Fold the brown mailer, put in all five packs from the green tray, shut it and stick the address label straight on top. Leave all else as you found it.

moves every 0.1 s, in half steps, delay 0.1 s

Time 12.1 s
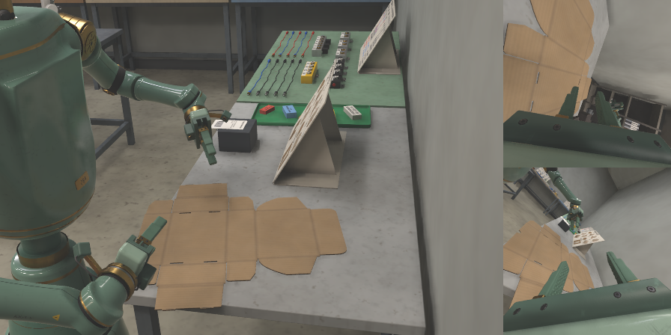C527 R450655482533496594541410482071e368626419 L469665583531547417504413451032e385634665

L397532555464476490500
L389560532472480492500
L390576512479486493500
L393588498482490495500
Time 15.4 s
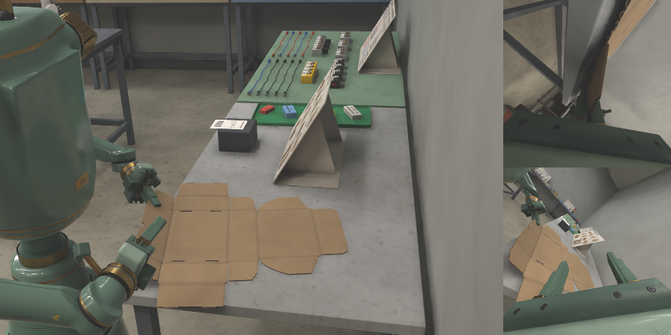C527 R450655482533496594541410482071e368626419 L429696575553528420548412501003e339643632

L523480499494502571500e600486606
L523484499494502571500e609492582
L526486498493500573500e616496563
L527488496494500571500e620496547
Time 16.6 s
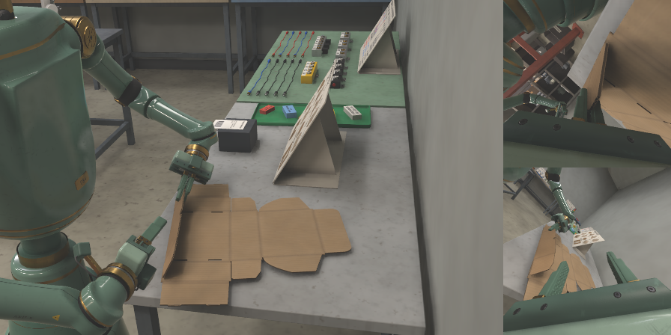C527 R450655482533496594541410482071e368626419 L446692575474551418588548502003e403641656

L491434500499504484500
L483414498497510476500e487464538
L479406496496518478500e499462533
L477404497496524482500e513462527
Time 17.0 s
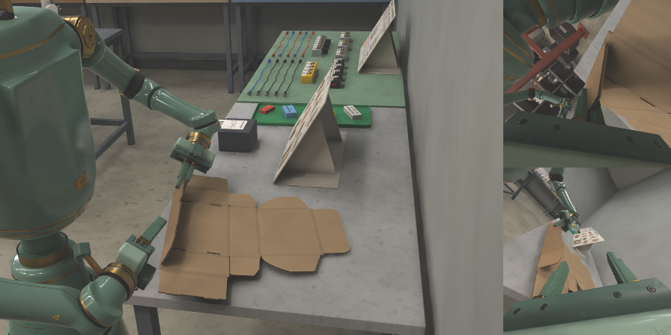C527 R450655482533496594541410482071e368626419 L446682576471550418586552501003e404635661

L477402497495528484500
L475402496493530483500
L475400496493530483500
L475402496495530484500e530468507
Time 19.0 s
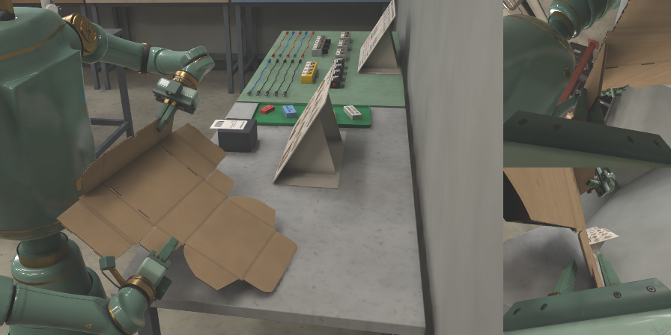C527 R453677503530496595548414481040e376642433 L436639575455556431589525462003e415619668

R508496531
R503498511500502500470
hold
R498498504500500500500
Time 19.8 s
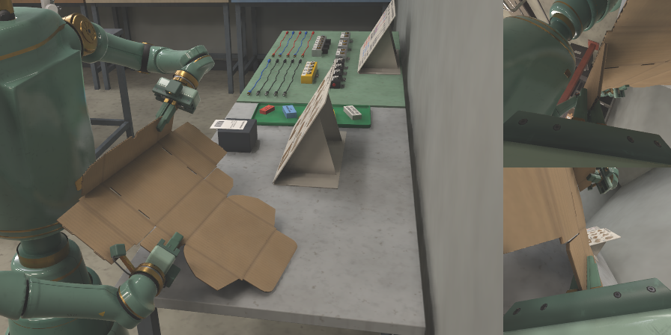C527 R455676510530497595548414482003e379643436 L436639575454557431589525462003e415619668

R517486489488500467500 L510504485495500497500
R522486484484500458500 L510510481494498495500
R524488485482498452500 L508514480495496493500
R523490487481498450500 L506518480493496492500
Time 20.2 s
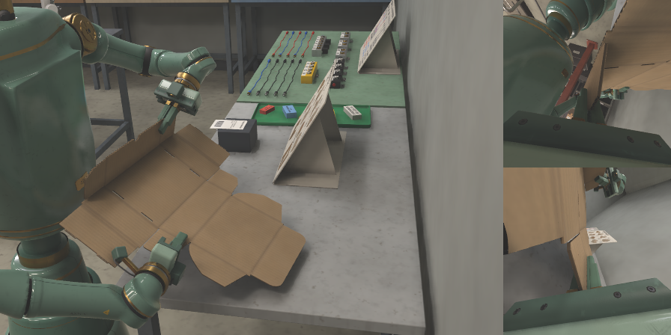C527 R458675508530498595532406488003e381643436 L438640573455557431589524461003e417621666

R520492488481498450500 L506524480491496491500
R519496490483496450500 L505528482492496489500
R518498491484496449500 L502532483493496487500
R515500492482496448500 L500538482493494487500e472534490
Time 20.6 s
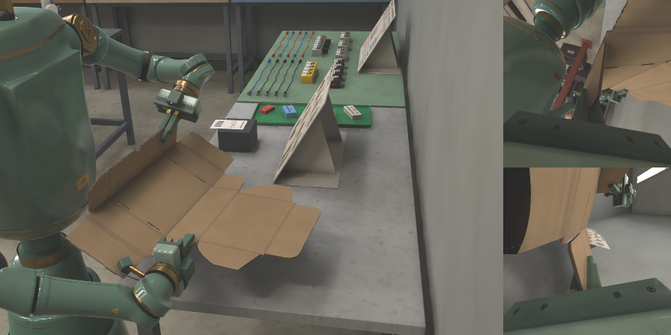C527 R464673504527501596494400503003e384642437 L439645569461559429592516463003e415625664

R513504493484496449500 L499540484492494485500e465536489
R510506494484496449500 L499542484492494485500e463534489
R509508496484496449500 L497548485490494484500e460536486
R506510497484496449500 L497550485491494482500
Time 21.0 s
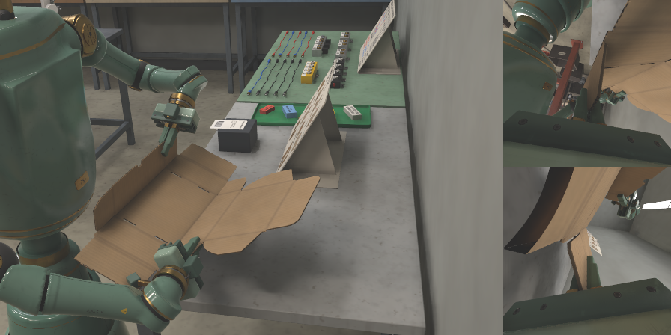C527 R467674501525504597458410514003e388642439 L439654567470560426594505466003e409631662

R505514498486494450500 L497552485491494482500
R503518499486494450500 L497556485492494480500
R500520500487494448500 L497560485492492480500
R498522499487494451500 L494560486492492480500e437540474
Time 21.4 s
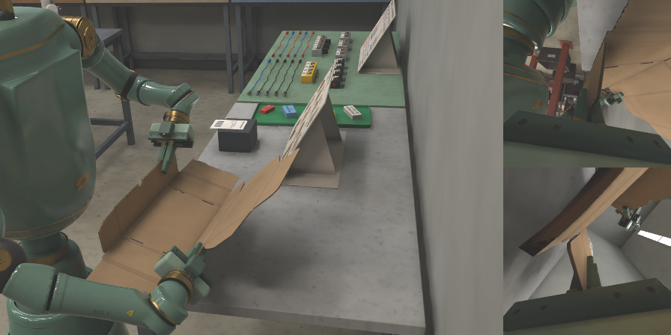C527 R469677500523506597429433521003e391642442 L438666564480560423595491469003e400638660

R497526501487494451500 L494564486493492478500e432540467
R497528501488494449500 L496566487493494478500e431536464
R495530502488494449500 L496568487493494478500
R493532501488494453500 L496566487492492480500
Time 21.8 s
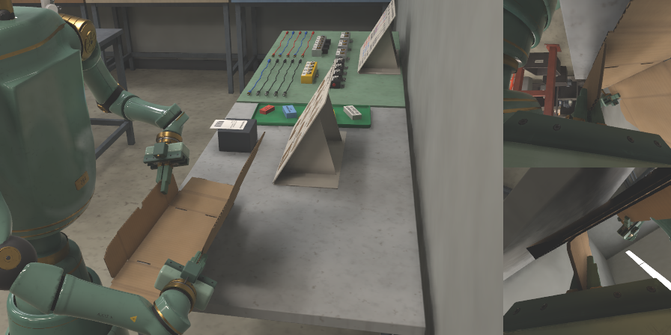C527 R469683499521507597409466523003e394643445 L437680561492559420594476474003e386645654

R493528501491494461500 L495554488493494483500
R495520502494496472500 L496540491496496487500
R496510503497498485500 L499520493
L500506496497498496500
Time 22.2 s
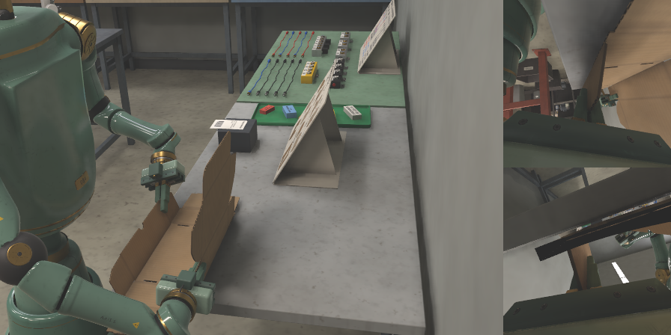C527 R468688499520509598402494521003e396644449 L435692559502556418591464478003e376650648

hold
hold
L502498496498500499519
R497504501
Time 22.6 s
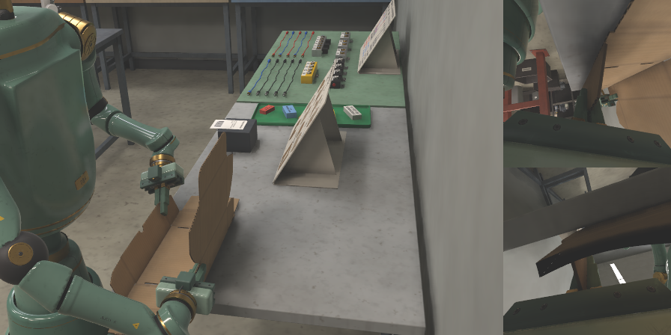C527 R468689499520509598402496521003e396644449 L435693559503556417590463479003e375650647

R496508503
R500510500
R500500500
hold
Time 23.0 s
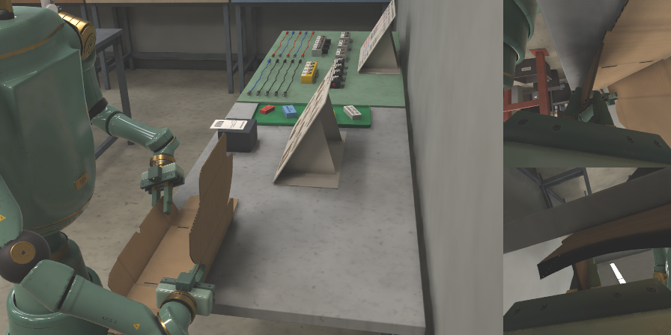C527 R468689499520508598402495520003e397644450 L435692559504555417590463479022e375650647

hold
hold
hold
hold
L494482520
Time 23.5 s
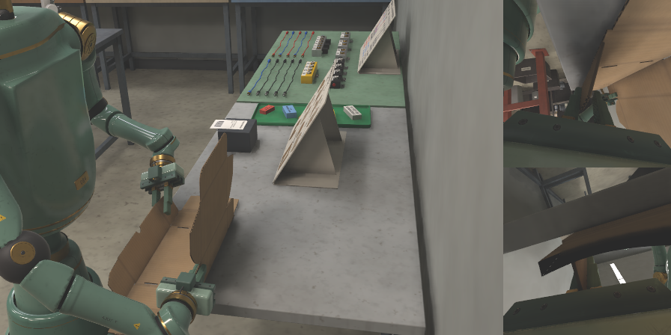C527 R468689499520509598402496520003e397644450 L435693559504555417590463479022e375650647

R497500501499500497500 L487466543497500501500
L477456565496500500500
L471460577497500496496e460440558
L475502566504498493500
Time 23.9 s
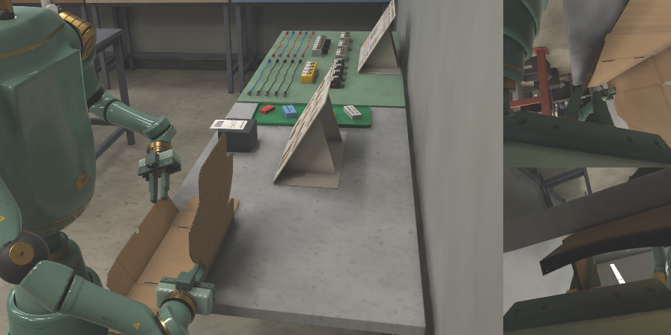C527 R468689499520509598402496520003e396644450 L432685569504554416590462480022e372644655

L487546547508494489500
L510556516508494489500
L532540490506496492529
L540518476
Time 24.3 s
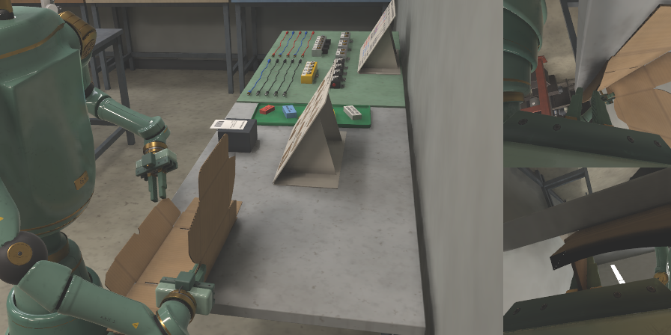C527 R468689498521510597402497521003e396644449 L431692577511557418588456481017e364640657

L536504465500500504540e537530477
R497500514 L527502449499502506540e536536469
L517506428497502505540e533542459
L502510413495504506540e526544450
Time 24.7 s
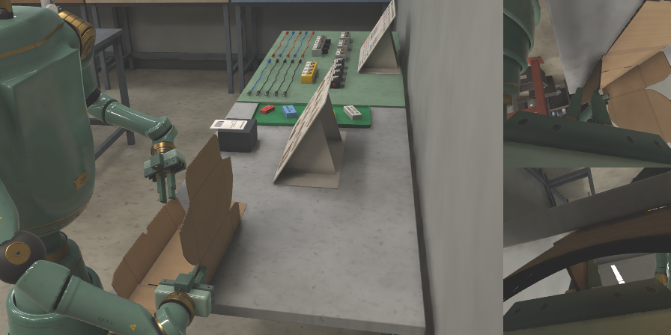C527 R468689496522510597403499523007e396644449 L438690572512557419588455482018e370644654

L493514410493506505533e519542447
L490506425494506503500e513534453
R502498492499502497500 L500498504500500500500
L501496507
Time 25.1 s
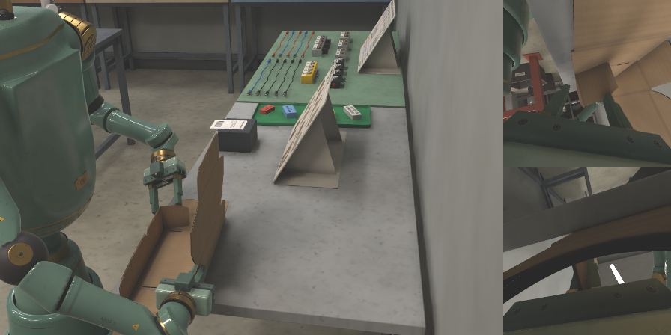C527 R467689498520509598402497520003e396644449 L438691564511555417588456482063e372649649

hold
R500500500
R500500500500502500500
L499502502501500507500
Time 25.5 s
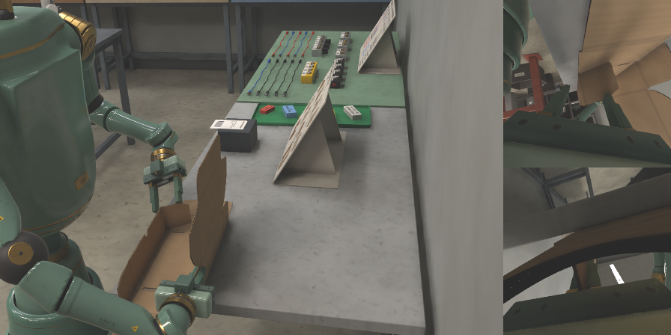C527 R468689496521509597402498521003e397644449 L438691565511555417588456482063e372648649

L501506503504500522500
L503510504507498535500
L501512503508498540500
L499514497508498540500
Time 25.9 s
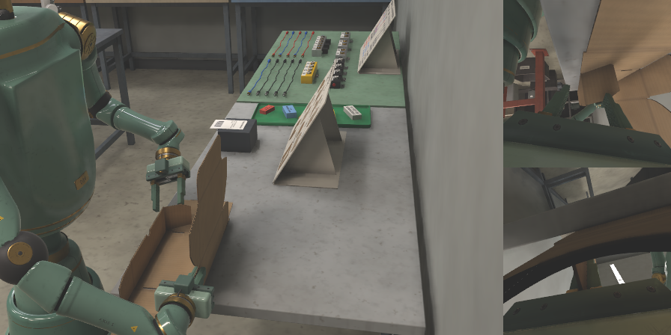C527 R468689496521509597402498521003e396644449 L439691565502558419594472483063e378647651

L501518494508498536503e544506494
R502500501500500500500 L502502501500500491500e486502497
hold
hold
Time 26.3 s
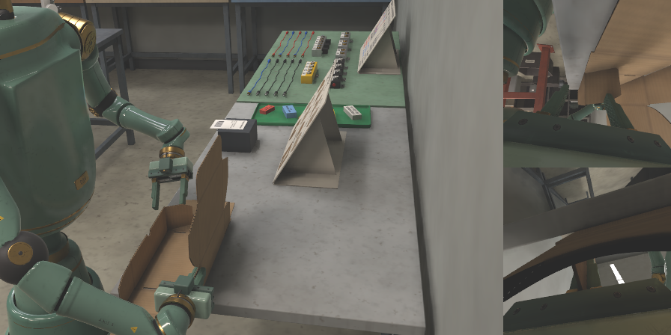C527 R468689496521509597402498521003e397644449 L439691566498559419597480483066e382647652

L498502499
hold
hold
L490500511501500507496
L481498519501500512500
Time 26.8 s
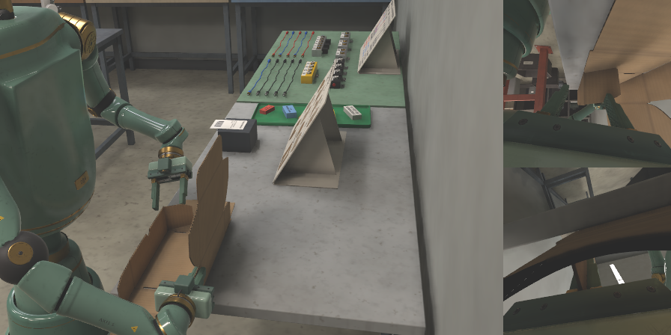C527 R468689496521509597402498521003e397644449 L439691565500559419596477483066e381647652

L477500526502500513500
L477504526503500511495
L478508529503500506500
L480514530503500504479
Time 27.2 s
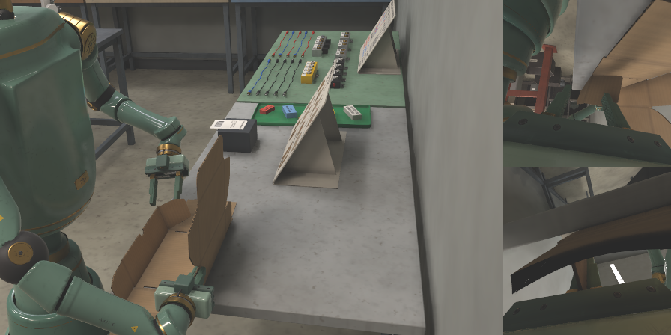C527 R468689496521509597402498521003e397644449 L435691570496560420597485483057e380643657

L489522521
L497528510
L501520503
hold
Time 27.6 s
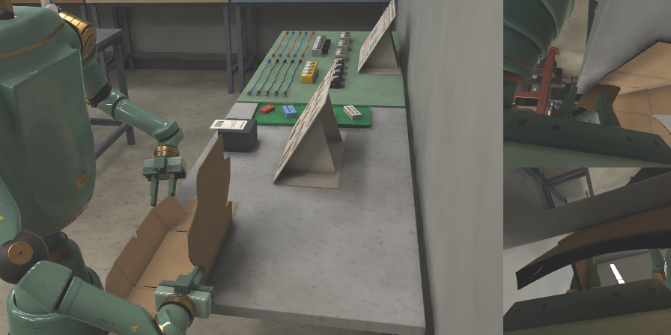C527 R468689496521509597402498521003e397644449 L433695575495561421598486483036e378642658

hold
hold
L503498499501500498503
L506498497
L507500495499502497500
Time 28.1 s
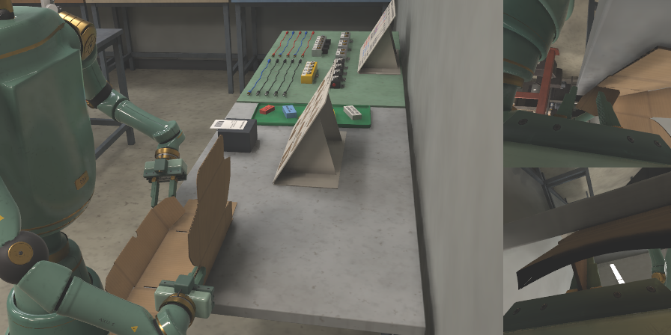C527 R468689496521509597402498521003e397644449 L433696575495561421598486483039e378642658

L508500493498502495504
L510500494498502495500
L510498494499502497500
L508498493499502497500
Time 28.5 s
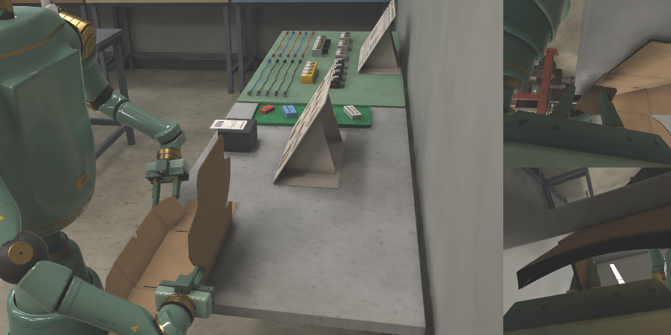C527 R468689496521509597402498521003e397644449 L435696574496560420597483482043e379643656

L509500491499502497506
L508500493499502497500
L506498492
L507498490499500497500
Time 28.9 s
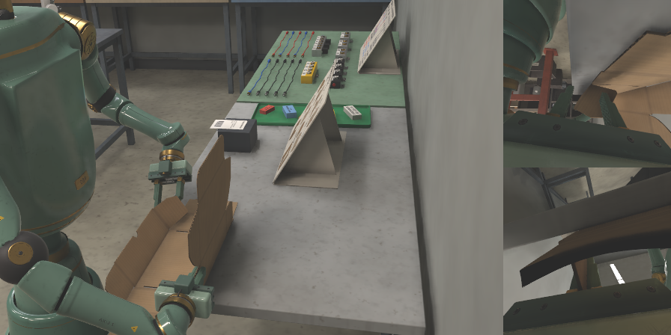C527 R468689496521509597402498521003e397644449 L437696572495560420596481480049e381644655

L506498489499500497507e500510487
L506498489498500499500
L504498488
L503498490
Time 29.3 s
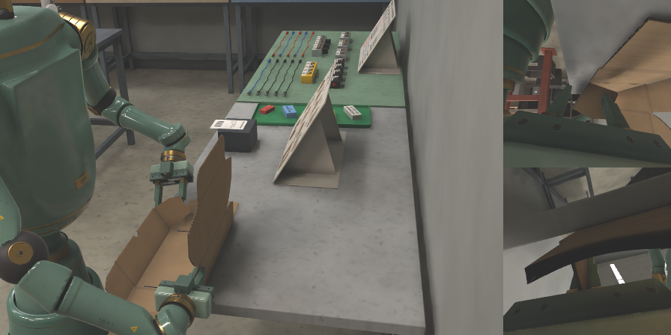C527 R468689496521509597402498521003e397644449 L438696570496560420596480480056e381646653

L503498490498500499505
L504498488
L502500488
L502500488
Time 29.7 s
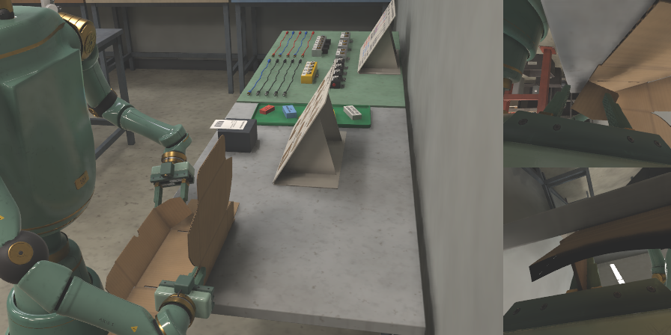C527 R468689496521509597402498521003e397644449 L439695568496559419596479480061e382647652

L501500489499502502503
L499498488
L499498488
L499498488498500499500
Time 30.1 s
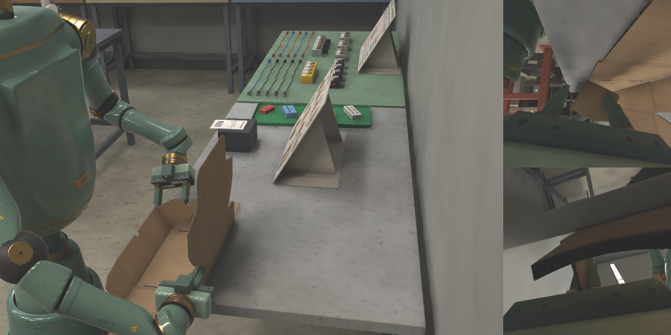C527 R468689496521509597402498521003e397644449 L440695565495558419596480480064e384648650

L499500488
L499500488
L499500488
L498498487
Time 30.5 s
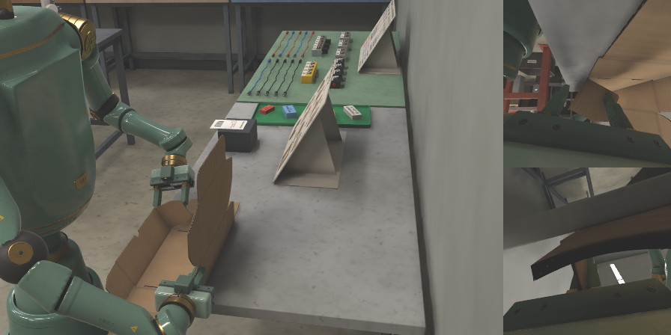C527 R468689496521509597402498521003e397644449 L440695563495558418596479480064e384649649

L498498487499500502500
L498498487497500501500
L499500488
L499500488
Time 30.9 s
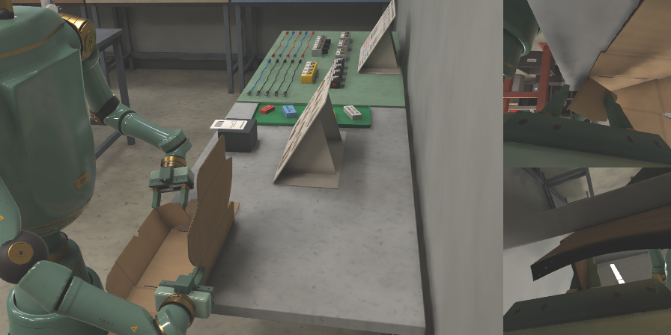C527 R468689496521509597402498521003e397644449 L439695560495557418596480480064e384650648

hold
hold
L498498499
hold
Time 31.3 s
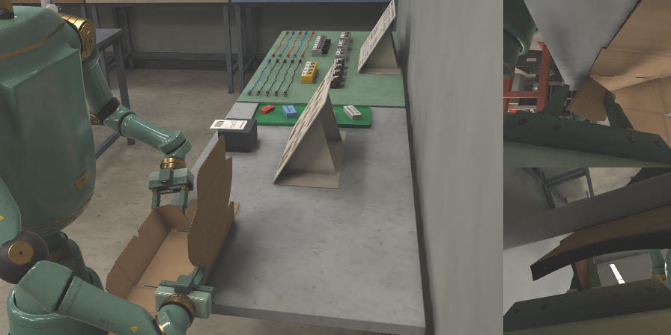C527 R468689496521509597402498521003e397644449 L439695559495557418596480480064e385651647

hold
L496498487498500499496
L494496472497500501500
L492494464497502501500e499516477
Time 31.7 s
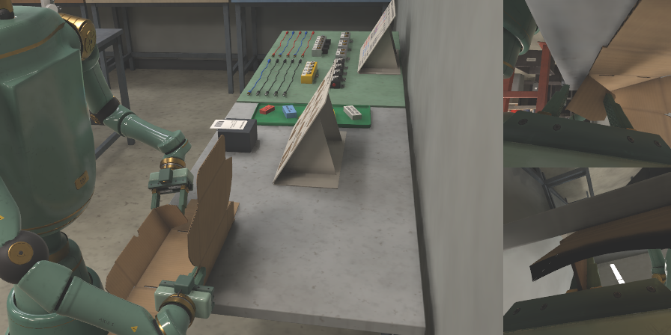C527 R468689496521509597402498521003e397644449 L439695557495556418596479480063e384651646

L492492469497502501460
L491494477498500499460
L492496489500500500482
hold
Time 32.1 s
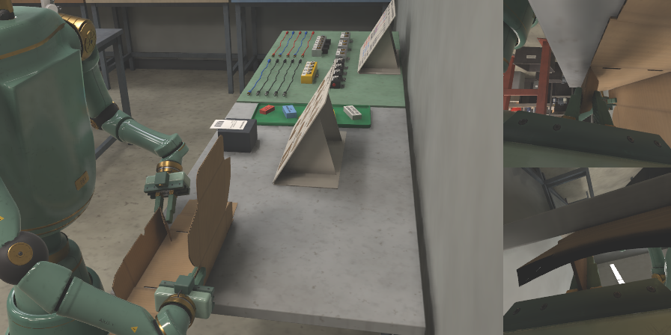C527 R468689496521509597402498521003e396644449 L437694551494555417596479480021e384654642

L498498499500500500497
hold
hold
hold
hold
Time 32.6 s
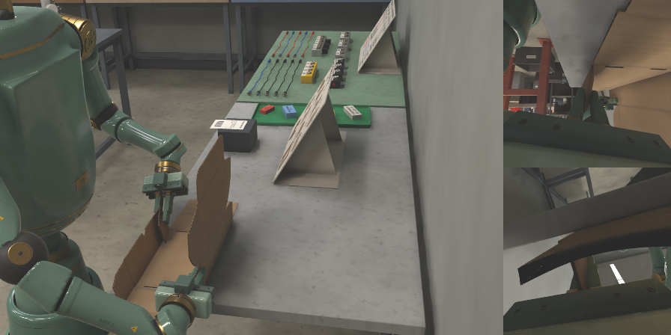C527 R468689496521509597402498521003e396644449 L436693551494555417596480480012e384654642

L502496514502498496524
L506492532505498496500
L518494561508498497500
L535496579510498503500
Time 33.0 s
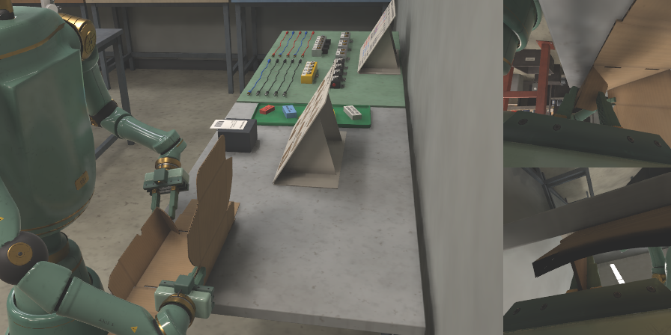C527 R468689496521509597402498521003e396644449 L437692555496557418596478481036e383652645

L563496569508500511500e553478528
L589494546505500516488e582490502
L601492532503500520500e597492487
L602492529503500520490e601488480
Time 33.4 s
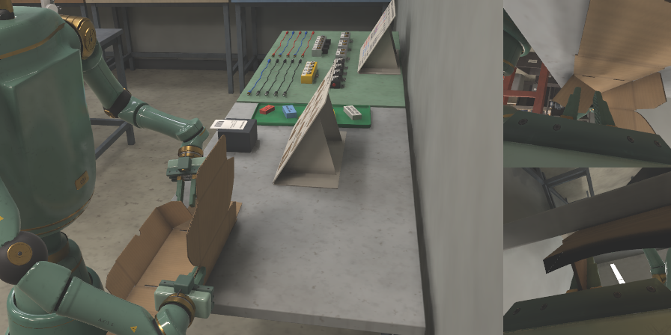C527 R468689496521509597402498522003e396644449 L450692568493561421597486480024e394647651

L603492527504500518500e601486471
L603494522505500516493e600484460
L602498504506500510500e595486444
L595504482504500505510e588490431
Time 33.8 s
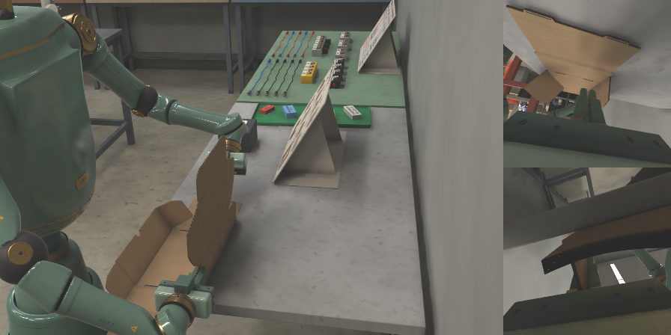C527 R468689496521509597402498522003e396644449 L475690574484561423598501480004e415644645

L553510451495500502500
L507510434485498503529
L477506445480498503500
L461506453478498502521
